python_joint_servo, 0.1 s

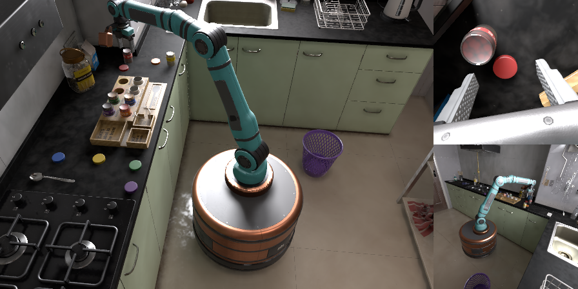R joints -63 22 74 0 84 -93, 430 726 935, -1 -1 -100, -41 -91 1, 74. Base. Camera -1121 21 1953, 68 9 -73, 15 -99 2
arm.servo_j([-1.098, 0.379, 1.297, 0.007, 1.471, -1.620])
arm.gripper.move(0.074)
base.move(0.000, 0.000, 0.000)

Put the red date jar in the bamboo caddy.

arm.servo_j([-1.070, 0.438, 1.209, -0.004, 1.496, -1.612])
